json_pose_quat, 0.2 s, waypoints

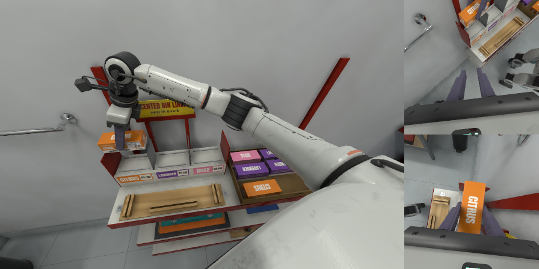R 585 30 236, 22 32 -92, 92 -38 9, 53. L 451 300 355, 24 -35 -91, -83 -56 0, 30. Base. Head -30 41. Camera 143 -42 565, 65 -37 -66, -50 -87 0
{"right": {"position": [0.585, 0.030, 0.236], "rotation": [0.073, -0.809, -0.554, -0.185], "gripper": 0.053}, "left": {"position": [0.451, 0.300, 0.355], "rotation": [0.101, 0.863, -0.456, 0.193], "gripper": 0.030}, "base": [0.000, 0.000, 0.000], "head": [-0.520, 0.720]}

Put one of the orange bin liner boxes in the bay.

{"right": {"position": [0.587, 0.030, 0.186], "gripper": 0.048}, "left": {"rotation": [0.100, 0.863, -0.457, 0.192]}, "head": [-0.518, 0.720]}
